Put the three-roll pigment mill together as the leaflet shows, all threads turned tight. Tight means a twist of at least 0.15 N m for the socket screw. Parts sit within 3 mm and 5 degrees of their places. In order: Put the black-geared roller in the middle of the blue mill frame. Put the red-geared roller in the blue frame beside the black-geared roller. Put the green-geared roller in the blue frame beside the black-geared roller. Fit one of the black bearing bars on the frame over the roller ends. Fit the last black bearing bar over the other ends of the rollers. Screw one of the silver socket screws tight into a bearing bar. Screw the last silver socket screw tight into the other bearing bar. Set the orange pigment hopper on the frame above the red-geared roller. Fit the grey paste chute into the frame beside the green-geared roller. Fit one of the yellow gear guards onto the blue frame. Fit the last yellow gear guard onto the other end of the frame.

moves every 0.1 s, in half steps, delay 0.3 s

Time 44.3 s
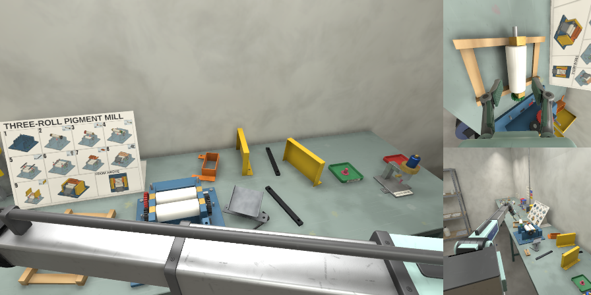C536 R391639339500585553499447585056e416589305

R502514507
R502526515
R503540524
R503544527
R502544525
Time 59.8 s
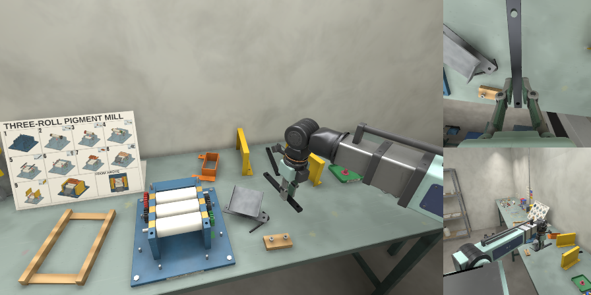C536 R550636378501600500591499542018e567579361

R382438464500512503500
R379444465499512501500
R376450462499512501500
R373458462500512500500
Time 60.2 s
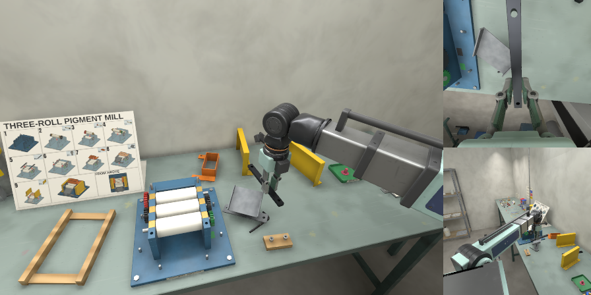C536 R532625373501600500593499536018e551569357

R370472459500512500500
R372486461501512501500
R377508463501512501500
R392524468501510501500
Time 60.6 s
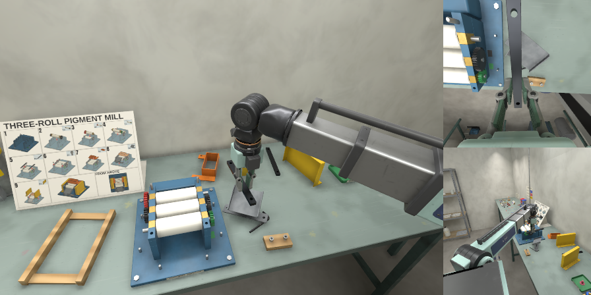C536 R511617367501600500595499530018e531563353

R416530474500508500500
R442528481499506501500
R468518491
hold
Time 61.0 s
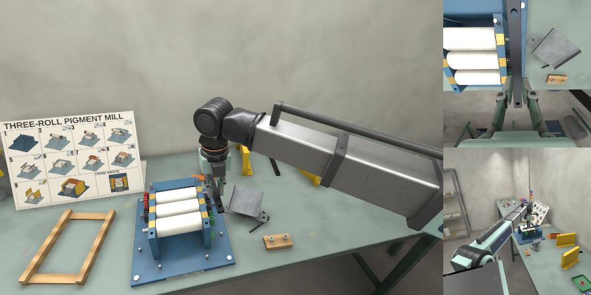C536 R492620361501600500597499524018e514565349

hold
hold
hold
R499500499
